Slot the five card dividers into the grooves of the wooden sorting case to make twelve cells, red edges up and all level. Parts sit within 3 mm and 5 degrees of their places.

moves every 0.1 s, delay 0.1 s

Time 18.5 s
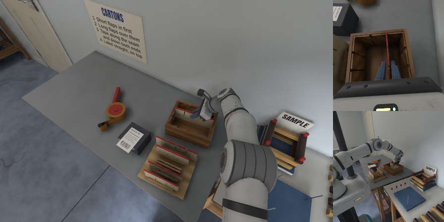C553 R533676374449583522539499592014e542588279 E611553

hold
R500490500500500500510
R500478500
R499464498
R496459493
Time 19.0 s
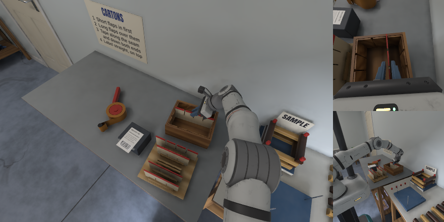C553 R533670374449583522539499592019e542586279 E611553

R488464480
R480477466500501501500
R475490458
R474499455500501501500
R473503455500501501500
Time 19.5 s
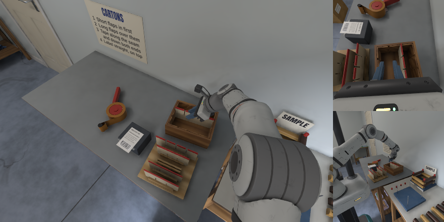C553 R523658358448582524540499592024e537559267 E611553

R473504454
R473504455500501501500
R475503458
R480502466499500501500
R486502476499500501500
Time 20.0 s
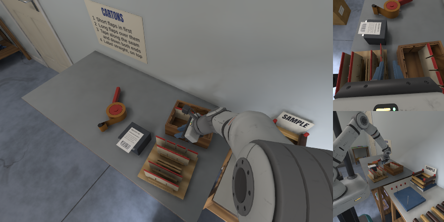C553 R510659336448581525542499591024e530545258 E611553

R493501487
hold
hold
hold
hold
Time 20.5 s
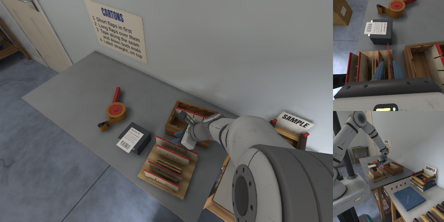C553 R509659333447581524542500591024e530543256 E611553

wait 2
R500510500
R500520500
R500531501
R501535501
R501533500
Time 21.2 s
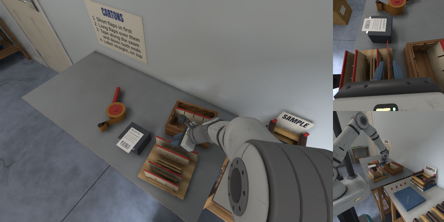C553 R508669333447581524542500591024e530550262 E611553

R500525500
R500513499
hold
hold
R500499500500501500476
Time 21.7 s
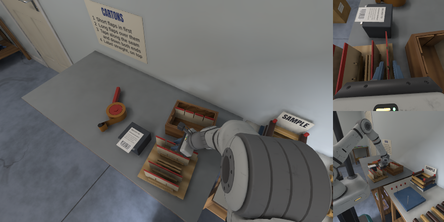C553 R509678333447581524542500591024e531554265 E611553

hold
R500500500500500500500
hold
hold
hold
